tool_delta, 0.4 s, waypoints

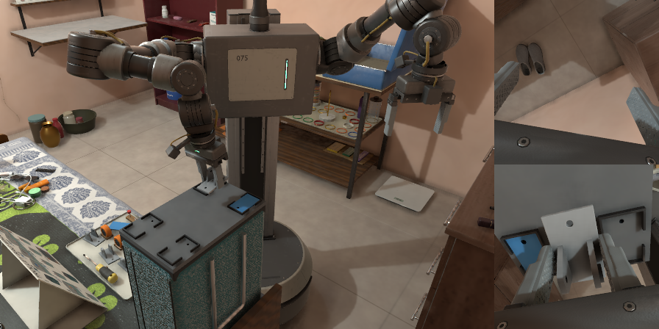R -89 573 865, 15 99 6, -75 7 66, 45. L 384 389 804, 0 100 0, 99 0 11, 110. Base. Camera 1518, 0 52 86, 100 -1 0

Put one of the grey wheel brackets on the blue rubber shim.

R470422532499510498490 L500500500 B500500500
